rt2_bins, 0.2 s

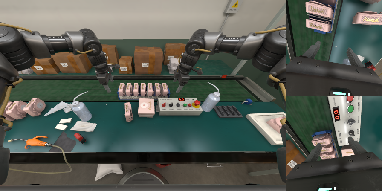R 629 -225 194, 14 6 -99, -99 0 -14, 86. L 630 221 196, 13 -5 -99, -99 0 -13, 86. Base. Head 0 46. Camera 131 0 609, 70 0 -72, 0 -100 0

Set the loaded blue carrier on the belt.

0 98 128 147 128 128 128 55 98 128 147 128 128 128 55 128 128 128 128 128
